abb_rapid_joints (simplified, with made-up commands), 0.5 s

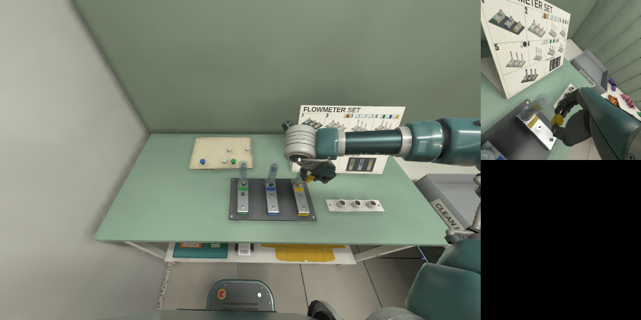R joints 108 50 -120 125 -109 102 -30, 440 -234 1018, 1 0 -100, 23 -97 0, 19, tips 16 29 124, 24 63 125, 7 63 125, -10 43 56, -22 42 51. Torso joints 761. Base. Camera 130 -3 1478, 64 1 -77, 2 -100 0
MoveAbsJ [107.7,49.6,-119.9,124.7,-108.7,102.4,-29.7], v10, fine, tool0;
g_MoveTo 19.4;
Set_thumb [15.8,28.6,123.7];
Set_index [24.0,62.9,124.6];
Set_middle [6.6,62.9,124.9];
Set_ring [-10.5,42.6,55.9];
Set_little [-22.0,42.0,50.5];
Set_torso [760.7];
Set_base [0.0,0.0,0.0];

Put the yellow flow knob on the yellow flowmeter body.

MoveAbsJ [98.2,46.1,-122.5,118.6,-112.2,98.6,-20.6], v150, fine, tool0;
g_MoveTo 4.5;
Set_thumb [15.8,38.6,121.0];
Set_index [23.3,59.5,123.7];
Set_middle [6.3,56.4,122.2];
Set_ring [-10.7,42.8,55.8];
Set_little [-21.6,42.0,50.4];
Set_base [0.2,0.0,0.0];
